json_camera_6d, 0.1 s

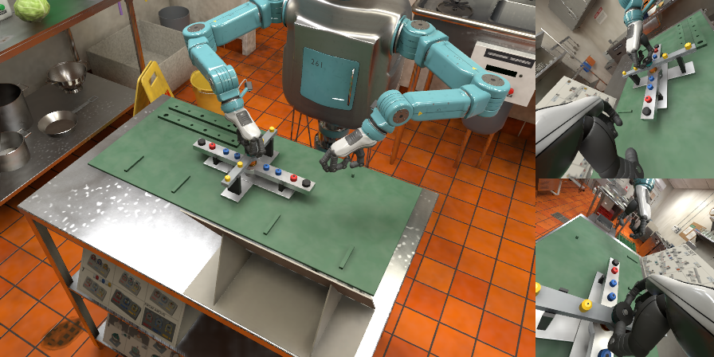R -52 -75 1335, -2 72 70, 59 57 -57, 16, tips 17 24 106, 20 68 108, 6 43 71. L 197 -21 1228, -1 72 70, 96 -18 20, 28, tips 16 -17 107, 16 -77 107, 6 -43 74. Base. Camera 978, 1 -72 -70
{"right": {"position": [-0.052, -0.075, 1.335], "rotation": [0.810, -0.398, 0.430, 0.586, 0.574, -0.572], "gripper": 0.016, "thumb": [0.017, 0.024, 0.106], "index": [0.020, 0.068, 0.108], "middle": [0.006, 0.043, 0.071]}, "left": {"position": [0.197, -0.021, 1.228], "rotation": [-0.269, -0.675, 0.687, 0.963, -0.179, 0.201], "gripper": 0.028, "thumb": [0.016, -0.017, 0.107], "index": [0.016, -0.077, 0.107], "middle": [0.006, -0.043, 0.074]}, "base": [0.000, 0.000, 0.000]}

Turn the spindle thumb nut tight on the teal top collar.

{"right": {"position": [-0.050, -0.075, 1.335], "rotation": [0.899, -0.299, 0.321, 0.439, 0.629, -0.641], "gripper": 0.000, "thumb": [0.019, 0.042, 0.099], "index": [0.022, 0.048, 0.097], "middle": [0.006, 0.043, 0.068]}, "left": {"position": [0.197, -0.021, 1.228], "rotation": [-0.269, -0.674, 0.688, 0.963, -0.179, 0.202], "gripper": 0.028, "thumb": [0.016, -0.017, 0.107], "index": [0.016, -0.077, 0.107], "middle": [0.006, -0.043, 0.074]}, "base": [0.000, 0.000, 0.000]}
